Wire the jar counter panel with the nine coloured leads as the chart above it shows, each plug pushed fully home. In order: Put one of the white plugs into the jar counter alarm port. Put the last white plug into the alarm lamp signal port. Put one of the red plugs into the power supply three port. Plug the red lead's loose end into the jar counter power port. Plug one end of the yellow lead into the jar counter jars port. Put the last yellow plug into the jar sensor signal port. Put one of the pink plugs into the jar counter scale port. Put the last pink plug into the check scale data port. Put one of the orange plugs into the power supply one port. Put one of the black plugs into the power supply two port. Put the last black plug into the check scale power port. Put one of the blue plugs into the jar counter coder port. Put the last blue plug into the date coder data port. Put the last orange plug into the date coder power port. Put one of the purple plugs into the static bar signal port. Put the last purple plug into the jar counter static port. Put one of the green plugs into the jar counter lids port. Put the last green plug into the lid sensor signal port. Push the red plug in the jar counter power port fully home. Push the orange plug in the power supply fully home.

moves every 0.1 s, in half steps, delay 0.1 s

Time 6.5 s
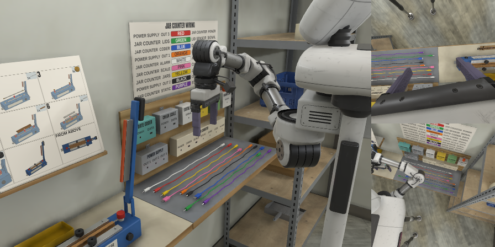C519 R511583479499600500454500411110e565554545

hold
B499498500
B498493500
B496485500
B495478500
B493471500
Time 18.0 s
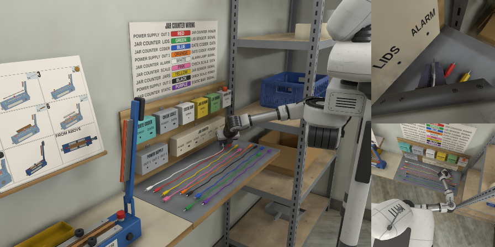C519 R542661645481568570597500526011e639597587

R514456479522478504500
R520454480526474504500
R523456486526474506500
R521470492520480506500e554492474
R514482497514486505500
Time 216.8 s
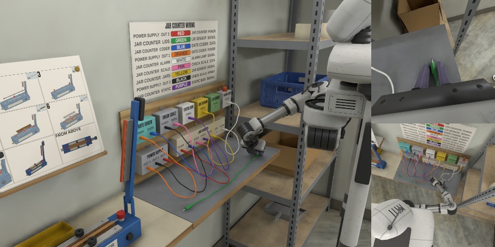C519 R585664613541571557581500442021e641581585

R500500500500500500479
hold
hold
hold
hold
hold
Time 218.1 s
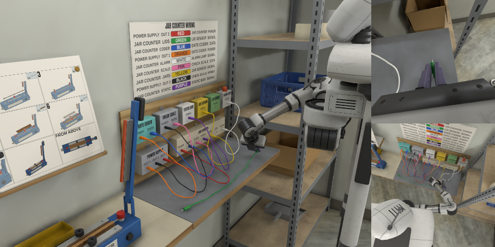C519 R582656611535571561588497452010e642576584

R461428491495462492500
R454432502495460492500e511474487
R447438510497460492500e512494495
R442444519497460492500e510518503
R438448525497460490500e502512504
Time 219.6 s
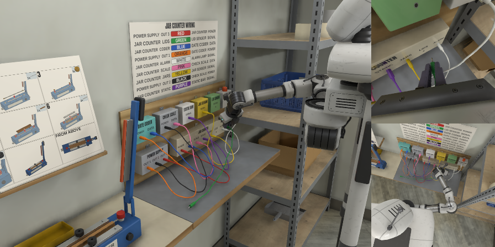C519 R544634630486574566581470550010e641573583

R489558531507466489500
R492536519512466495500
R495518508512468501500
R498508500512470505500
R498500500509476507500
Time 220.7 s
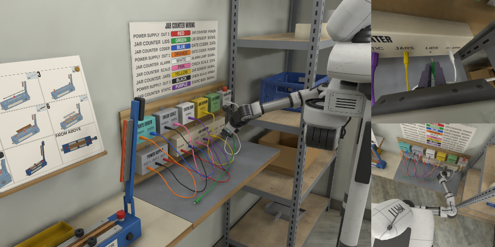C519 R541644636463566565555459573010e648581582

R479500514500498500500
R483502511
R485500509
R487498509
R485500511
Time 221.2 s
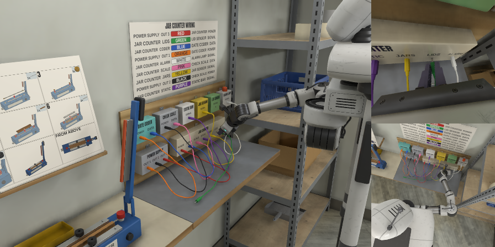C519 R537644638462566565554459573010e645581584

R485500513
R485500511
R485500513
R485500513
R491500507
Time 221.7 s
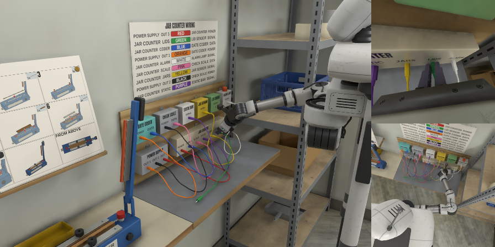C519 R535644640463567565554459573010e642581585

R496500504
R500500500
hold
hold
R500500500500500500510
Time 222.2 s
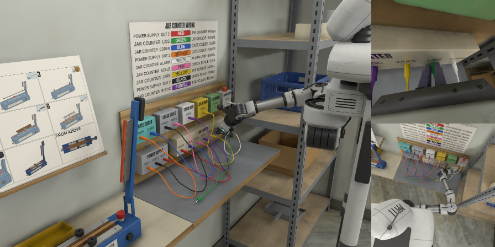C519 R535644640462566565554459573010e643581585

hold
hold
hold
R502498500
R506492495496506502500
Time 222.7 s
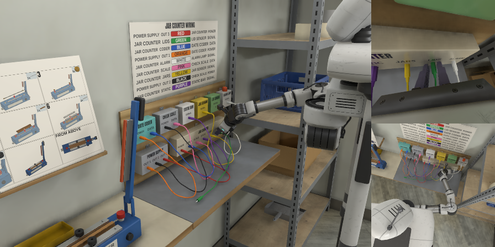C519 R535644640462566565554459573020e643581584

R515482485492512501500
R526468474488520503500e507470491
R533456463486528505506
R540442451484532505500
R543434439483530507500
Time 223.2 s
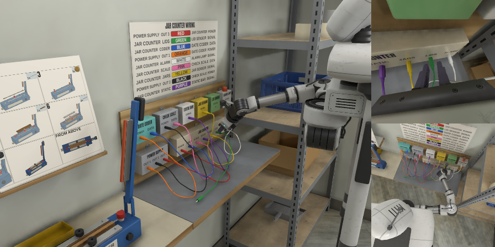C519 R541637634470571564567467567020e646574582

R542428429485524507500
R539430419488518505500
R529434412490508503500e536486477
R522440405492496503500e538502479
R510454402494482504500
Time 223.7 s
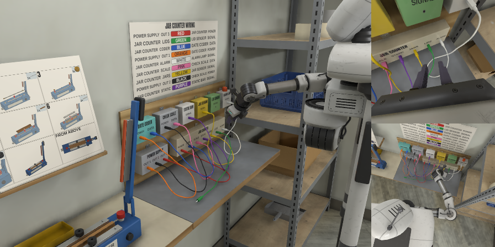C519 R549621617476576561578477558026e653567576

R498470402496470504500
R487490409496464504500
R482504420494462504500
R477516432494460504500
R475522440496460502500
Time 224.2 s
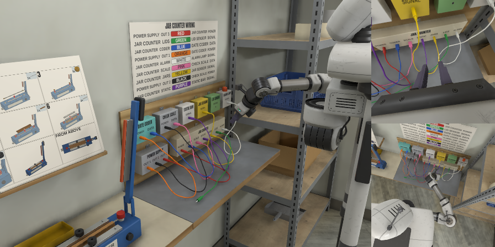C519 R548615592459577548560483578026e663572571

R474526446496460502500
R472528448494460504500
R472532448494460504500
R472534448496460504500
R474534448496460502500
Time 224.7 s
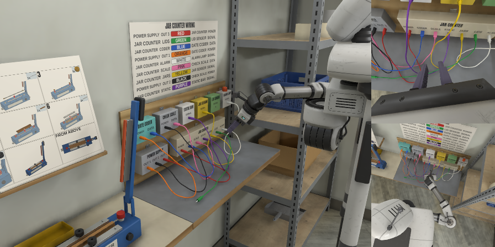C519 R541622578444578528529487595026e664582573

R474534448496460502500
R472534446496460504500
R473536440494460504500
R473534434494460504500
R476534426494462504500
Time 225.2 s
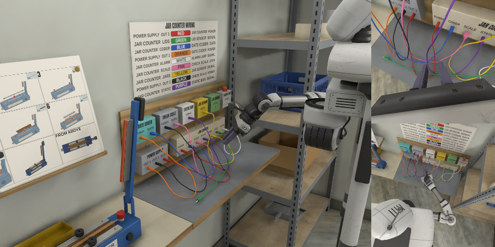C519 R535630565437577506498491600026e661590576

R475536418494462504500
R473538410492462503500
R470538401492462505500
R466540397492466505500
R462544397492470503500
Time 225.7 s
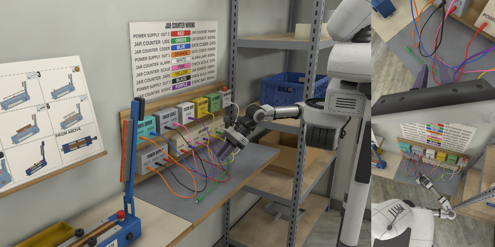C519 R527641541437574477462496593026e648602583

R460546402492474501500
R459548414494478502500
R460550429496482502500
R468544449498488502500
R476532470498494502500
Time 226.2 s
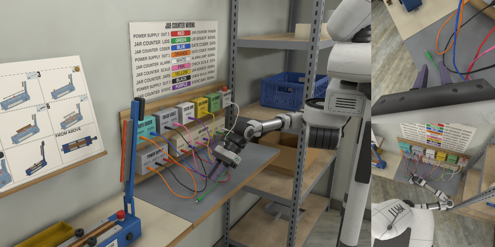C519 R517652521442572462445500584026e630610588

R489516487500498502500
R496506496
hold
hold
R487508489500498500500
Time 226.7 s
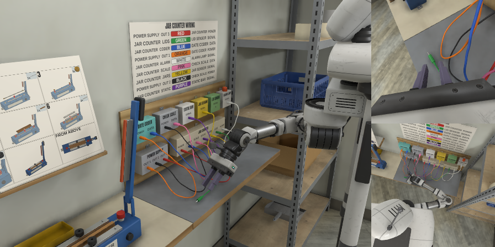C519 R514656516442571460443500582026e624614588

R472518478
R464528471
R468532475
R479530482
R489524493
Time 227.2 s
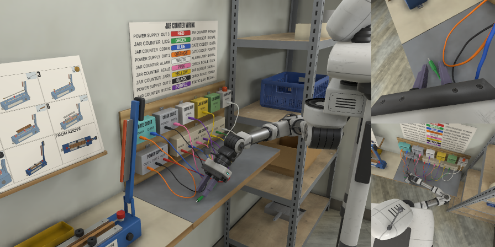C519 R507662511443571459442500582026e614620588

R496512498
hold
hold
R500500500500500500474
hold
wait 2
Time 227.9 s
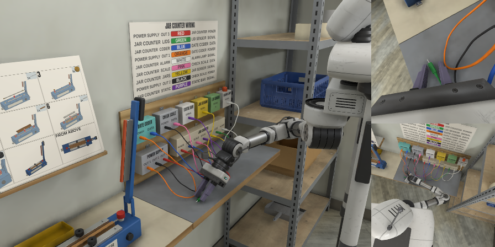C519 R506664511442571459442500582026e613621588

hold
hold
hold
hold
R507484507500504500500
R515464515500508500500
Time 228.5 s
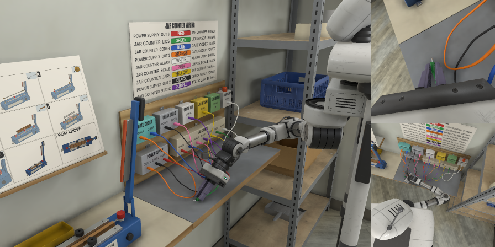C519 R506664511442571459442500582011e613621588

R524442530500512500500
R529428544500516498500
R531424561500522498500
R532426573500526498500
R533432583498528500500
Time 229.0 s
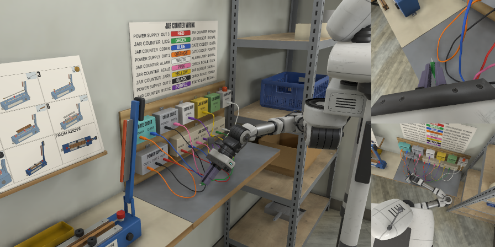C519 R512650520438572467453500588011e624613589

R535438591500528500500
R535444593500528500500
R534448597500528498500
R534454599500528500500
R534456603500528500500
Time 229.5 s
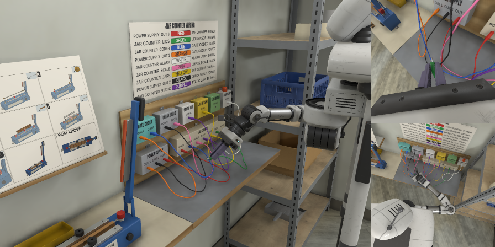C519 R522633545432572484478501598011e649603583

R534460603500528502500
R534462605500530500500
R534464605502530500500
R533464607502530500500
R533466607502530500500
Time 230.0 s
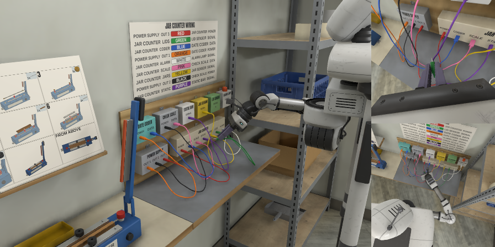C519 R531624569430571500501501600011e660599577

R533466607500530500500
R533466607500528500500
R533466609500528500500
R529466609502530500500
R527468609502532498500
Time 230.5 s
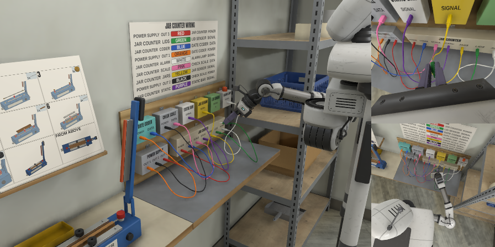C519 R540615596432571518526501597011e666595573

R521470610500532498500
R515474612500530500500
R500484604500528500500
R485496591502526498500
R474504568502522498500
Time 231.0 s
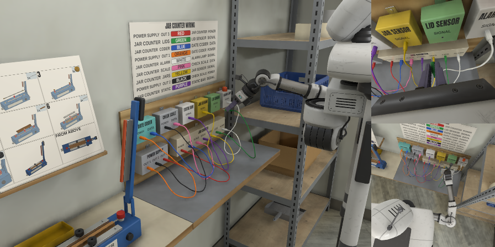C519 R545608624440572535551501586011e663589575

R475508542502516500500
R482506519
hold
hold
hold
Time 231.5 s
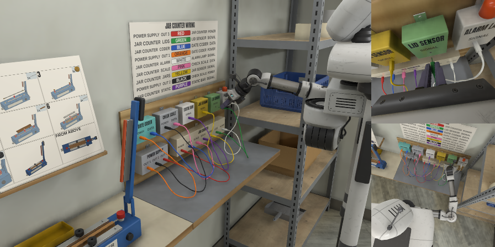C519 R540609634444572542560500580011e656586579

hold
hold
R492500505
R483502513
R481502514
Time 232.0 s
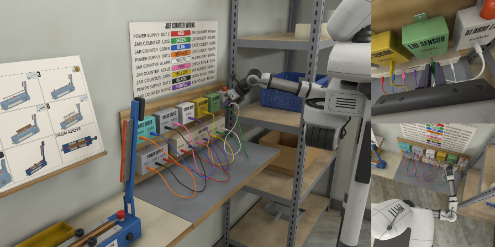C519 R539609635444572542560500580011e654586580

R485500513500502500500
R487498511
R487498509
R485500511
R485500511
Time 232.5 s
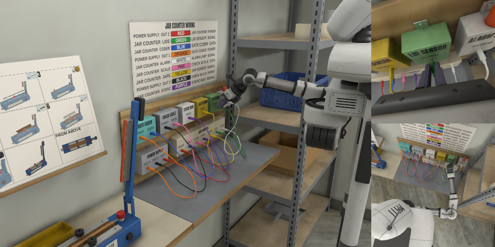C519 R536609637445572542561500580011e651586582

R485500511
R485500513
R485500511
hold
R496500504
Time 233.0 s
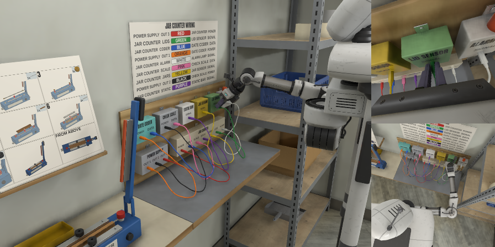C519 R534609638446573542561500580011e649585583

R500500500
hold
R500500500
hold
hold
R500500500500500500510
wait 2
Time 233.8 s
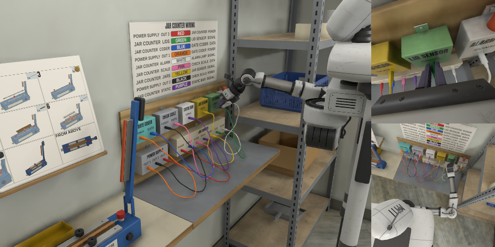C519 R534609638445572542561500579011e649586582

hold
hold
hold
R504492496
R515478489
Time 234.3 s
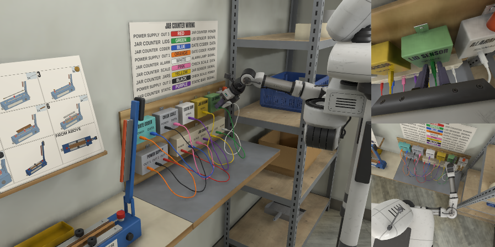C519 R534609638445572542561500579021e650586582

R530464476498500498500
R545454464495498494500
R558450451491498487509
R569454441485500483500
R576462434484500479524
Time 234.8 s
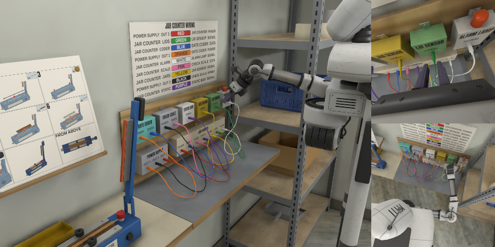C519 R544599630449577539560500580021e655580578

R580470430484500479500
R580474432486500479519
R575480438486500481500
R560484447487498485516
R545490462491498489500
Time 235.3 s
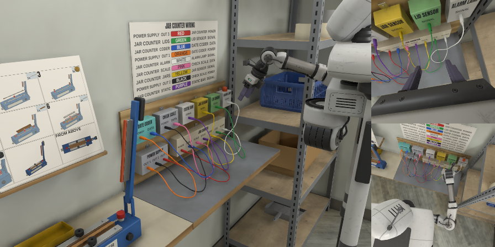C519 R564592613463588529561500580067e665571569

R528494476495500492500
hold
hold
hold
hold
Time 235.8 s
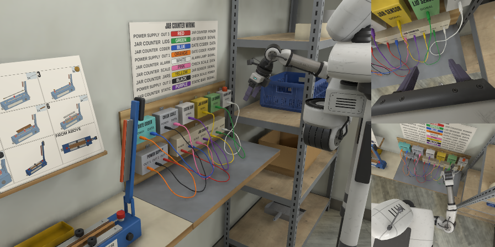C519 R568591609467591526560500580075e668568566

R485506487500500502491
R466512471502500504482
R444520451504500504500
R429524440505500506473
R419528429507500509500
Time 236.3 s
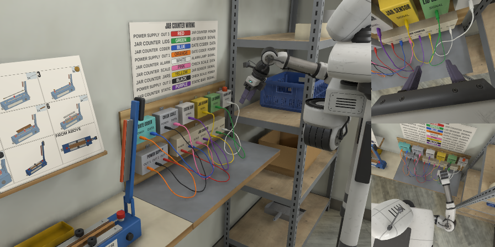C519 R558594600464589528560500580048e665567568

R416528425507500511491
R416528423507500511500
R414530425507500509491e437480531
R414532427507500509500e425490538
R413536429507500511491e410514549
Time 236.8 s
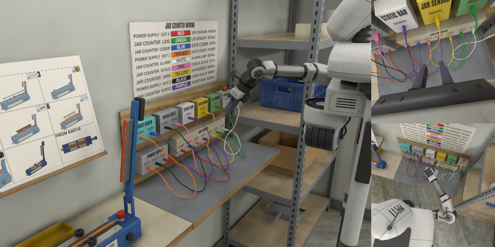C519 R538601583458584533561499580030e654563573

R413540433509500511500e402516548
R412548441509500511500
R412556453509500511500
R413566465507500511500
R419578487507500511500
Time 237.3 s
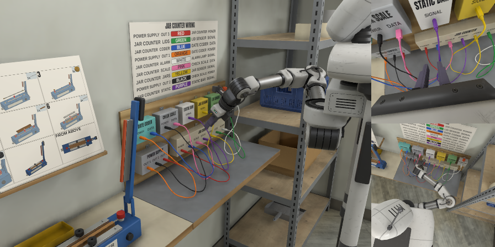C519 R516613569450577540561499579021e629564584

R427586510507500513500
R439586529505498510500
R451580538504498506500
R463562537
R474542528502500502500
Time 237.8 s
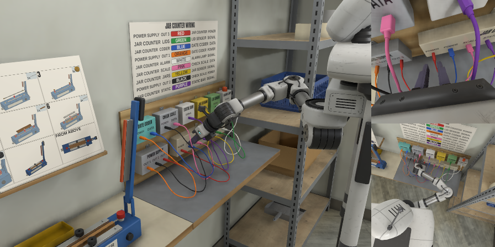C519 R499634573444571542560500580021e611574589

R489520517
hold
hold
R500500500
hold
R496504502
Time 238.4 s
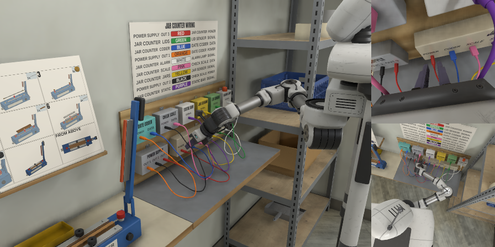C519 R497637575444571543560499580021e609579590

R489512509
R481520516
R476526520
R476526518
R483522515
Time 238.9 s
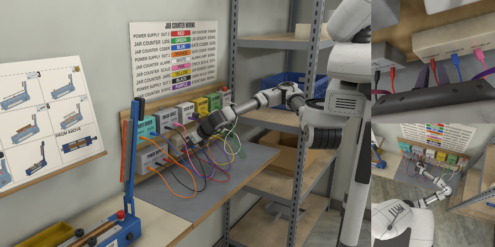C519 R492642579444571543560499580021e606583590

R487514509e488502499
R494508504e494498500
R498502502
hold
R500500500498500500479
R500500500
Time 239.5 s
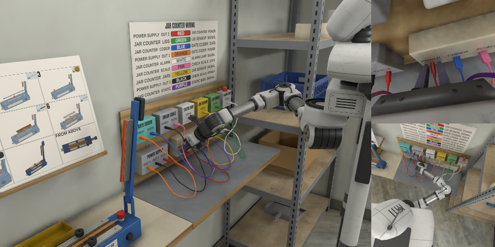C519 R491644580444571543560499580021e604583590

R500500500500500500500
hold
hold
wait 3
R496500504
R491500507
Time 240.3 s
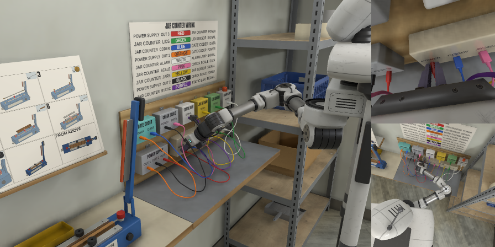C519 R491644580444571542560500580011e605583590

R489500509
R489500509
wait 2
R489500509
R489500511
hold
R487500511
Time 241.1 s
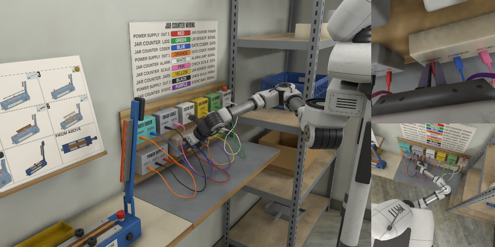C519 R490644580445572542560500580011e604583590

hold
hold
R493500507
R498500504
R500500502
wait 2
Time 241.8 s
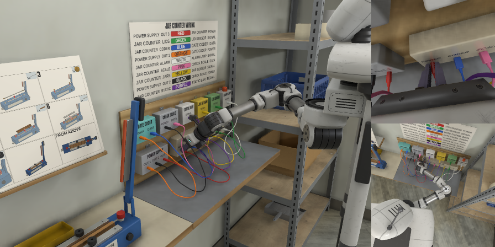C519 R490644580444571542560500580011e604583590

R500500504500500500510
hold
hold
hold
hold
hold
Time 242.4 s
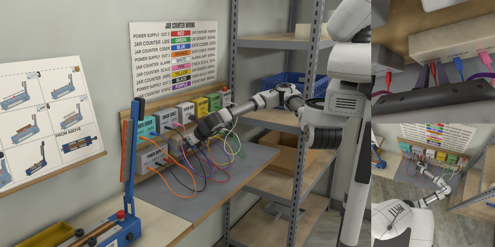C519 R490644581444571542560500580021e605583590

R500498498
R509486491
R519470484
R534450475
R545434468
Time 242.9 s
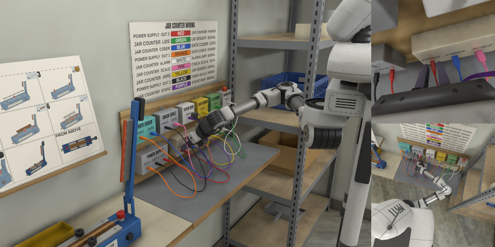C519 R493640578444571542560500580021e606581590

R553422462498500498500e547442490
R556418458e543438483
R554416452498500498500e542440481
R549420444500498496500e527466488
R536430431502496494500e498484496
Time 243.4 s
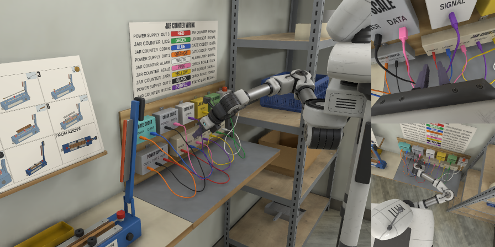C519 R506620568444572542560500580021e617568587

R519446417506494495500e464484497
R494470405512492495500e414492497
R472492401516490495500e380496492
R456514402516490495500e358516491
R449526408514490495500e358510474
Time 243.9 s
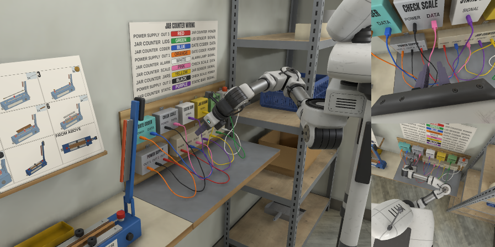C519 R506611545445570544554490583021e604565586

R445532409514490495500e363500461
R443534415514490497500
R438538419512492497500
R432542426512494497500
R424546444512498495500
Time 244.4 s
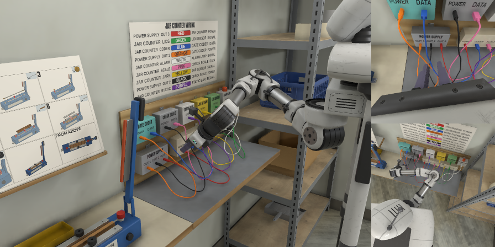C519 R491620524444567548547478585021e569566576

R417550465513502493500
R414552495513508491500
R414552519513514489500
R426546542511516489500e457514458
R440540553509516491500e472510472
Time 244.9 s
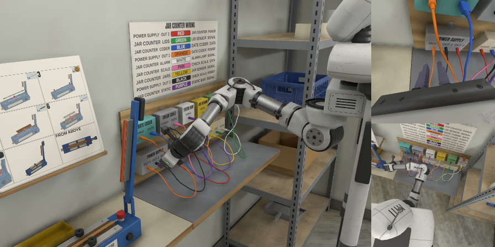C519 R470633520452565560550464579021e547571560

R460528551505514492500
R475520538502510494500
R488510521
hold
R500500502
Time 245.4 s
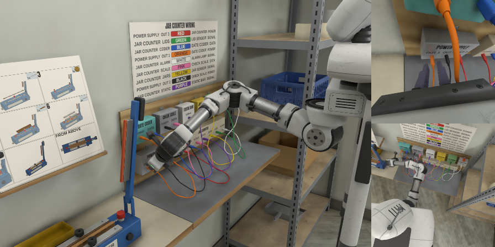C519 R462638529461565566555459573021e542574555

hold
hold
hold
hold
R493508509
R485516517
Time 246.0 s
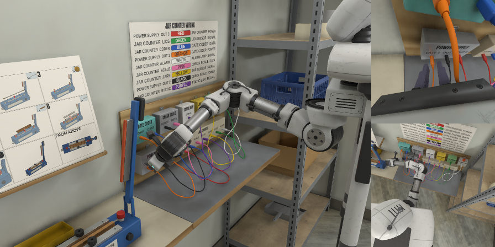C519 R462639530461565566555459573021e542574556

R480522522
R482522523
R486518519
R491514515
R495508508
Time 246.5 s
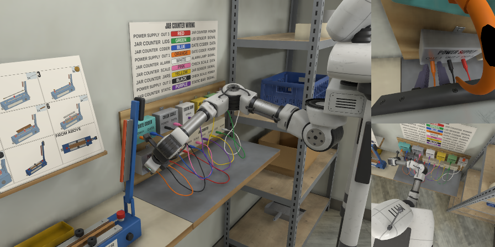C519 R458644535461565566555459573021e542577556

hold
hold
R500500500500500500479
hold
hold
hold
